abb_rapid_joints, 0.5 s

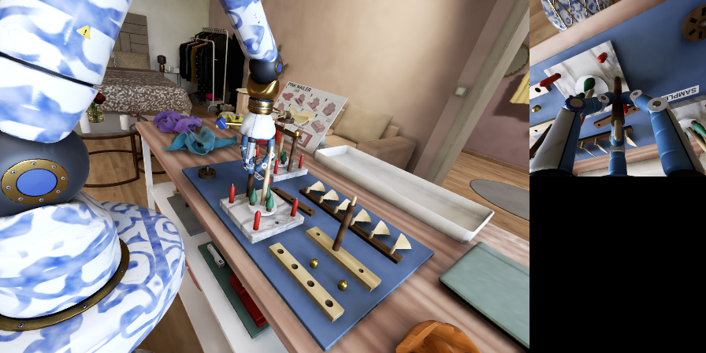R joints -16 22 6 110 -3 48 -17, 457 154 125, 0 0 -100, 76 65 0, 9, tips 0 -12 145, 11 6 145, -11 6 146. Torso joints 526. Base. Camera 129 -324 408, 54 70 -47, 82 -55 14
MoveAbsJ [-16.3,22.1,5.7,109.8,-2.8,48.0,-17.0], vmax, fine, tool0;
g_MoveTo 9.0;
Set_thumb [0.0,-12.5,145.3];
Set_index [10.8,6.3,145.5];
Set_middle [-10.9,6.0,145.5];
Set_torso [526.5];
Set_base [0.0,0.0,0.0];

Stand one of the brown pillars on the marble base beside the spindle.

MoveAbsJ [-16.3,22.0,5.8,109.8,-2.7,48.2,-17.0], vmax, fine, tool0;
g_MoveTo 23.5;
Set_thumb [0.0,-22.2,145.8];
Set_index [19.0,11.6,146.1];
Set_middle [-19.1,11.3,146.2];
